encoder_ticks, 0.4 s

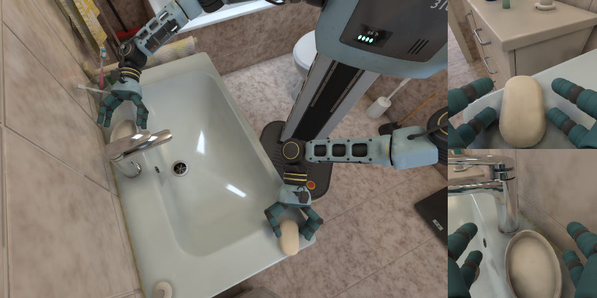R joints -42 58 30 69 -20 51 163, 405 -603 79, 92 28 -29, 29 -96 0, 98, tips 19 -57 131, 19 57 131, -19 57 131, -19 -57 131. L joints 75 -16 -130 69 -154 88 42, 530 -46 22, 88 24 -40, 27 -96 0, 57, tips 19 37 119, 19 -37 119, -19 -37 119, -19 36 118. Torso joints 666. Camera 651 -191 651, -42 -15 -89, -35 94 1
1572,2706,2385,2830,1818,2625,3908,98,19,-57,131,19,57,131,-19,57,131,-19,-57,131,2897,1866,565,2836,298,3044,2520,57,19,37,119,19,-37,119,-19,-37,119,-19,36,118,666

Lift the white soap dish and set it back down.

1697,2714,2274,2743,1815,2635,3882,97,19,-57,131,19,57,130,-19,57,131,-19,-57,131,2893,1865,562,2828,297,3037,2519,57,19,37,119,19,-37,120,-19,-37,120,-19,37,120,665
